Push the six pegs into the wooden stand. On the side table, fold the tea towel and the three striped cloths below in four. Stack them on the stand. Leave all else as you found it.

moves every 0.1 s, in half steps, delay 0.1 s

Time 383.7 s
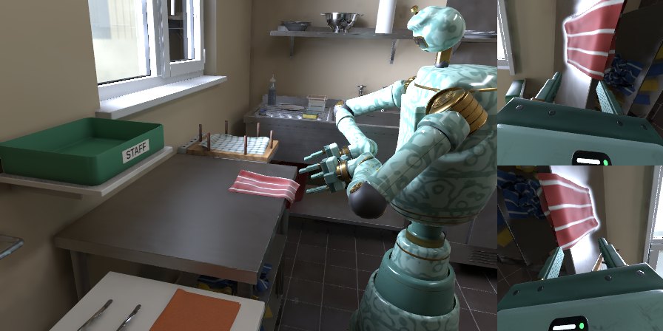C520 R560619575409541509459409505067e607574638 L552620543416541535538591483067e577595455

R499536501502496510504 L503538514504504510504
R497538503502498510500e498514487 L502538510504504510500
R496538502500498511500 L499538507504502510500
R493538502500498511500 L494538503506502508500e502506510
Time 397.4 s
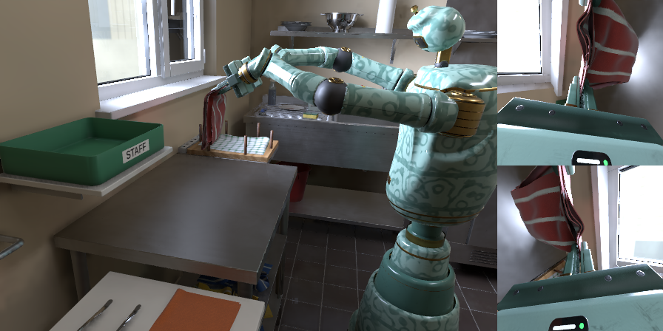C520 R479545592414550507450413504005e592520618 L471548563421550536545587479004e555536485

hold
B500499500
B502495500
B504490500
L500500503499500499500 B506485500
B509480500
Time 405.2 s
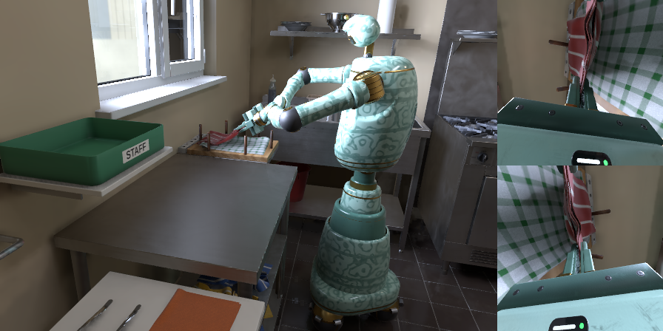C520 R497608702415552506449414504005e578549754 L488610672422552535547585479004e542573582

R537530491 L537530491
R538530489 L537528491
R538528489 L535526492
R535524492500500497500 L532524492
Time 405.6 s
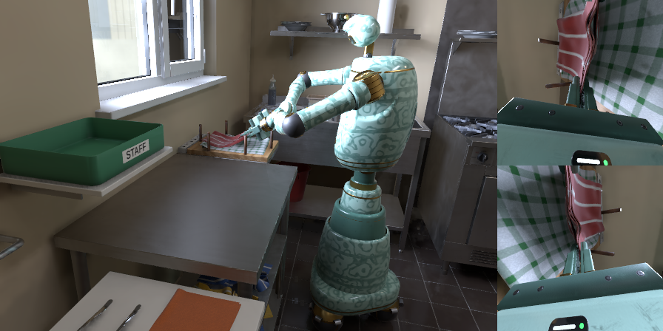C520 R505615699415553506448415504005e579554755 L496616670422552535548585478004e545578580

R531522494e503514500 L528520494e506510494
R524518495e500510497 L522514494
R518512495 L515510495
R510504496500500500500 L510506498500500497500
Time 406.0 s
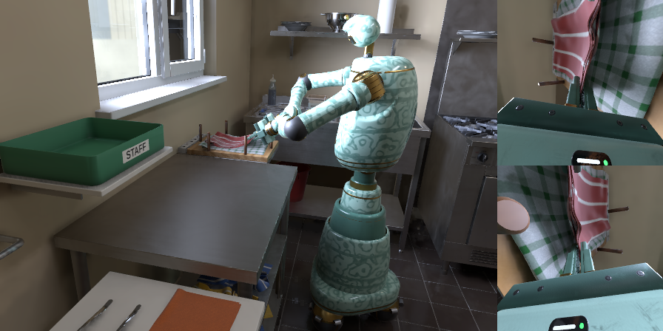C520 R511619698416553506447415504005e580558755 L501620669422552535548585478004e547580578

hold
R500500500
hold
hold
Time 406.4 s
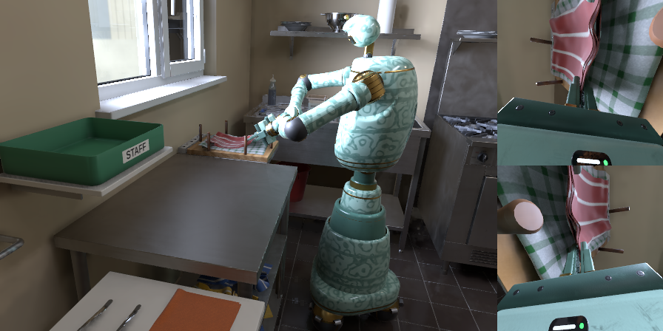C520 R511620698416553506447415504005e580559755 L502621669423553535549585478004e547581578

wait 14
R506506500500500500515 L504506498500500500516
R510514498 L508512497
L507510498
R503502500
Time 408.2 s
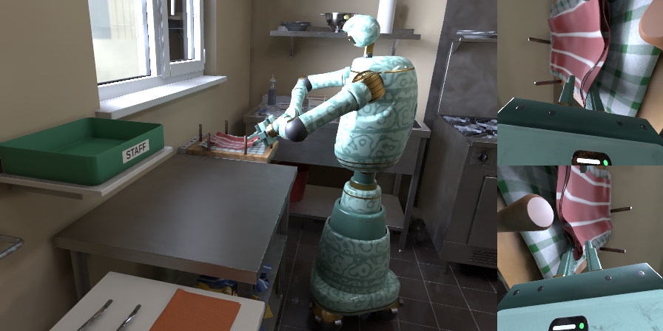C520 R512622698416553506447415504020e581560755 L503622669423553535549585478020e548582578

hold
hold
hold
R501498499
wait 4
R511500497 L511498497
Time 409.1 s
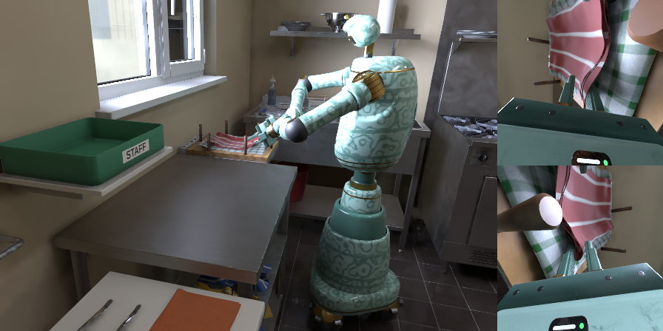C520 R513622698416553506447415504020e581560755 L503623669423553535549585478020e548582578

R522498494500500500503 L522498494
R535496492 L534498491
R542496491500500500505e504508504 L541496489499500501505
R544494489500500503500e506510503 L545494491500500503500
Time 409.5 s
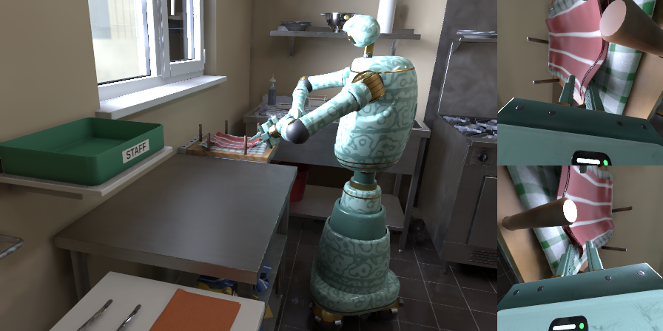C520 R517622697416553506447415504023e582562756 L507623668423553535549585478020e549583576

R541488489502500504504e507516501 L544490489502500504504
R541484489500502506500e507514504 L542486488502500504500
R542482491500502506506 L541482489502500504507
R539480491500500506500 L541480492503500506500
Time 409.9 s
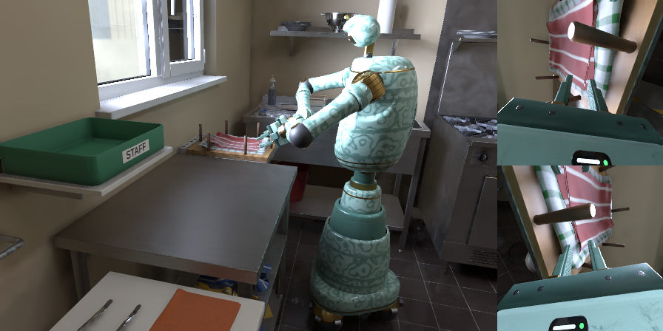C520 R526620694414551507449414504030e583564757 L517621665422551536546586479029e552586574

R539482491502500507507 L541480492503500508506
R541480489502500510500 L539482491503500508500
R539480488502500510505 L539482491503500508505e511514497
R534482491500500508500 L537484491504498507500e510514498
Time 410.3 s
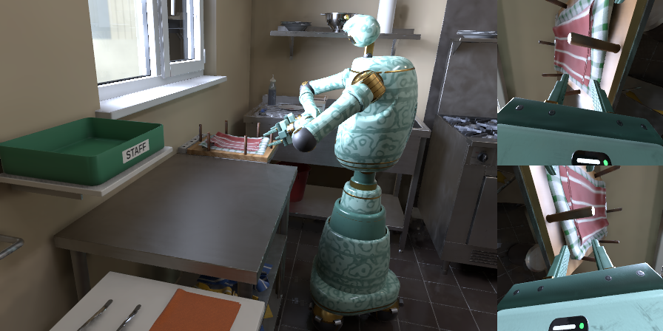C520 R535615692412547507454411503043e585569757 L525616663419546537542589481042e555590572

R530486492499500507500e506518497 L530486492503498506503
R524490495500500506500e506516494 L524488495503500506500
R518492495502500504500e504514496 L518490495502500504500
R510494498 L510494498500500503500
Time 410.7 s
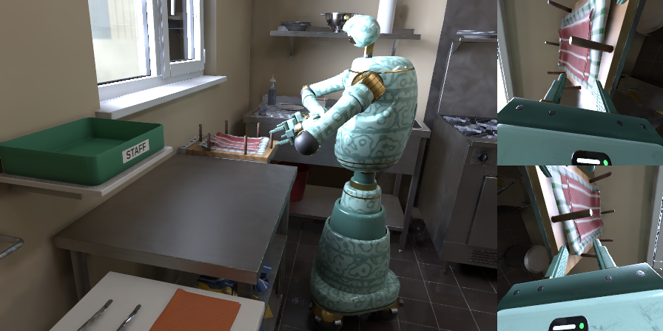C520 R542612690409542507458409503048e587573757 L532613661417542538538591483050e557592571

R504498498499500501503 L503498500
hold
hold
hold
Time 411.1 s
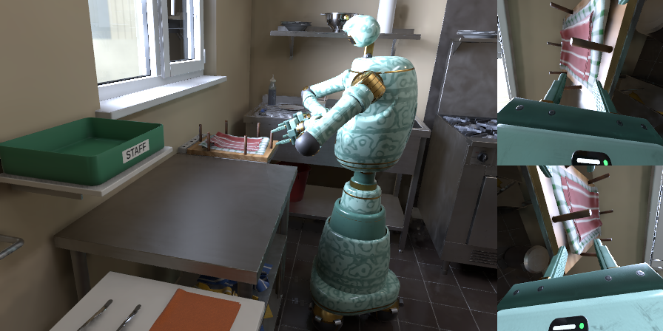C520 R543612690409541506459409504051e587574757 L533612661417541538537591483050e558593571

hold
hold
B499503500
B497508500
B495511500
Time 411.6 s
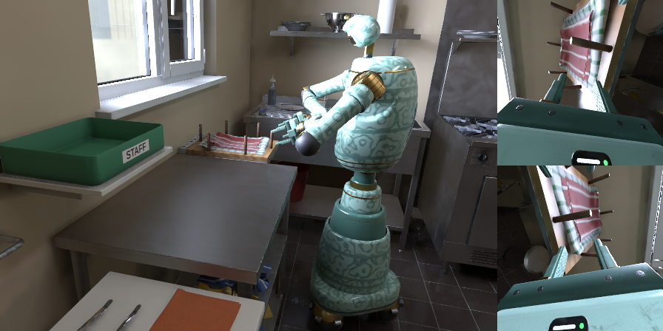C520 R543612689409541506459409504051e587574756 L533613660417541537537591483050e558593571

B494515500
B493519500
B491522500
B490526500
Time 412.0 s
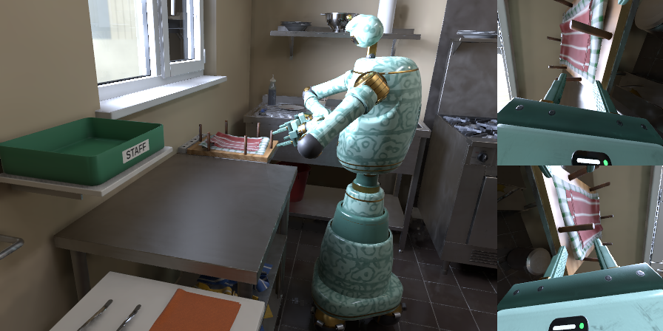C520 R544612681409541506459409504051e588574749 L534613653417541537537591483050e558593564

B489529500
B487532500
B486535500
B485538500
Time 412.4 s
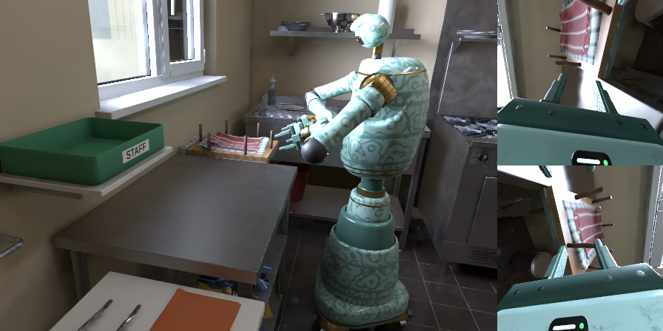C520 R546612667409541506459409504051e590574736 L536613638417541538537591483050e560593550

B484541500
B483543500
B483544500
B482546500
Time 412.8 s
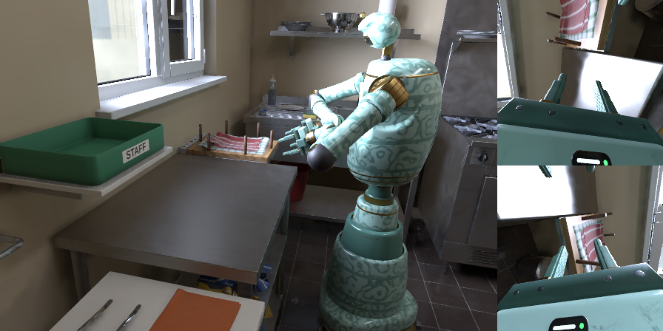C520 R548612648409541506459409503051e592574717 L539612619417541538537591483050e563593532

B481548500
B481549500
B480550500
B480550500
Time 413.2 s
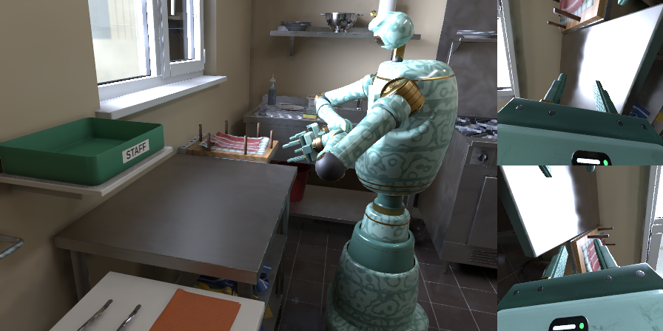C520 R551612625409541506459409503051e595574695 L541612597417541538537591483050e565593510

B480550500
B481550501
B481550501
B480549500
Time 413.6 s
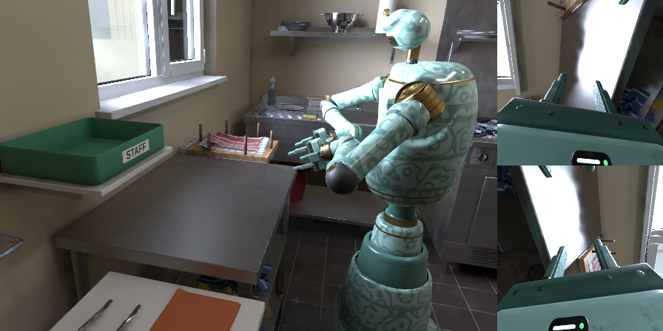C520 R554612602409541506460409503051e598574672 L544612573417541537537591483050e568593486

B481547500
B482547500
B482546500
B483543500
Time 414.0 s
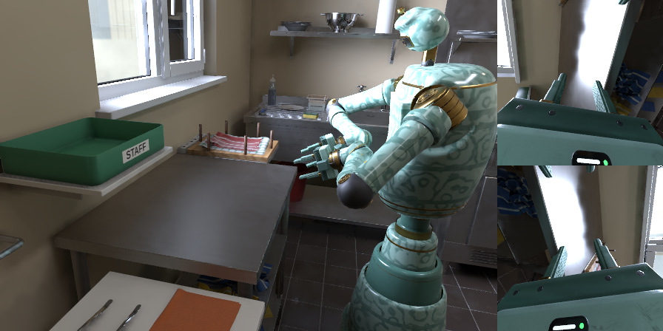C520 R557612580409541506459409503051e601574649 L547612551417541537537591483050e571593464

B484541500
B485538500
B486535500
B487533500
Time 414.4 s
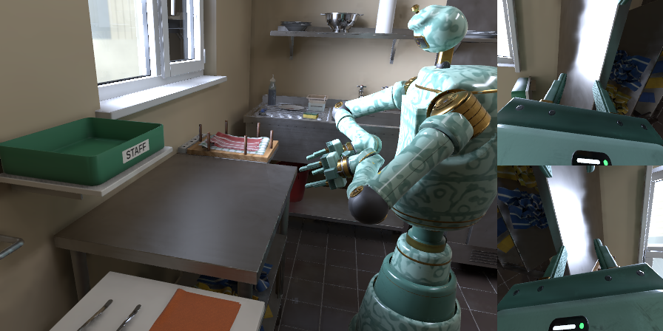C520 R559612561409541506459409503051e603574630 L550612532417541537537591483050e574593445

B488530500
B490527500
B491523500
B492520500
